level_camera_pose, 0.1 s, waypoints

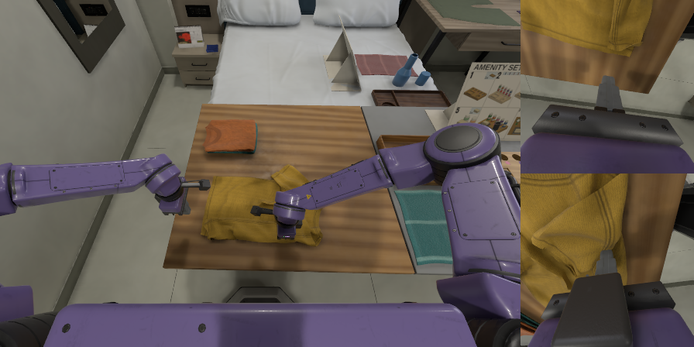R 74 716 232, 0 100 0, -2 0 -100, 0. L -231 636 274, 0 100 0, -2 0 -100, 0. Base. Head 0 57. Camera 738, 0 84 54, 100 0 0
R518679308500600500498500400000 L442659319500600500498500400000 B500500500 E500500

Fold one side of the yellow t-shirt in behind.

R519672309500600500498500400000 B500500501 E496495
